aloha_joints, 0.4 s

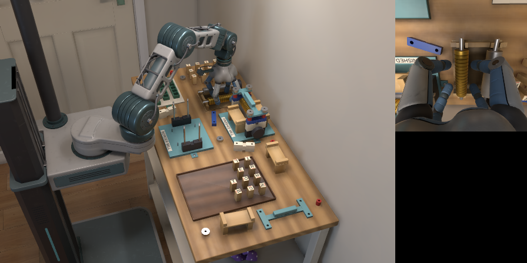R joints 29 -62 43 78 0 59 -12, 600 176 49, 0 0 -100, 71 71 0, 65, tips 0 -42 158, 42 0 157, 0 42 157, -42 0 158. Torso joints 589. Base. Camera 73 -1135 1141, 23 70 -68, 95 -31 0
[0.506, -1.084, 0.756, 1.354, 0.006, 1.033, -0.211, 0.41, 0.000, -0.042, 0.158, 0.042, 0.000, 0.157, 0.000, 0.042, 0.157, -0.042, 0.000, 0.158, 0.589, 0.000, 0.000, 0.000]

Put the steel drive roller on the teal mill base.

[0.372, -1.017, 0.764, 1.239, 0.005, 1.140, -0.143, 0.41, 0.000, -0.042, 0.157, 0.042, 0.000, 0.157, 0.000, 0.042, 0.157, -0.042, 0.000, 0.158, 0.589, 0.000, 0.000, 0.000]
